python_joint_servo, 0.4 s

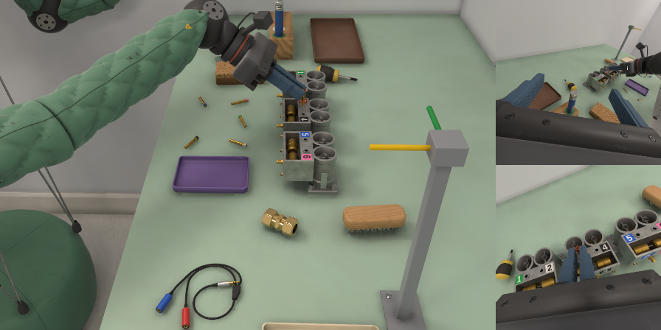R joints 29 42 -46 107 -1 -73 70, 834 -299 99, 77 -26 -58, -33 -94 -2, 6. L joints 17 8 -3 105 68 -66 130, 821 101 219, 51 -83 -21, -85 -52 -3, 110. Torso joints 799. Camera 646 -1130 597, 9 78 -62, 99 -12 -2
right.servo_j([0.506, 0.727, -0.806, 1.873, -0.023, -1.276, 1.230])
right.gripper.move(0.006)
left.servo_j([0.292, 0.146, -0.061, 1.824, 1.193, -1.145, 2.268])
left.gripper.move(0.110)
torso.move(0.799)

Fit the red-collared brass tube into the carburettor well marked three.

right.servo_j([0.498, 0.723, -0.808, 1.857, -0.028, -1.257, 1.231])
right.gripper.move(0.000)
